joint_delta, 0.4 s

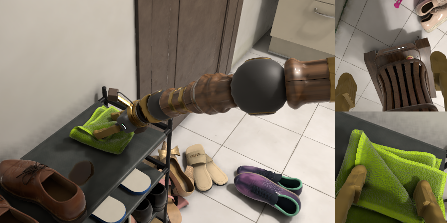R joints 77 18 -43 50 -27 23 -101, 565 -656 552, 62 -46 -64, -61 -79 -2, 67. L joints 118 -11 36 90 -45 -39 65, 429 -15 660, 0 0 -100, 0 -100 0, 100. Torso joints 201. Camera 569 50 1203, -18 -74 -65, -98 20 4

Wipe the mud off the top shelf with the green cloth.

R483508502476492494497482 L498497501495501497499500
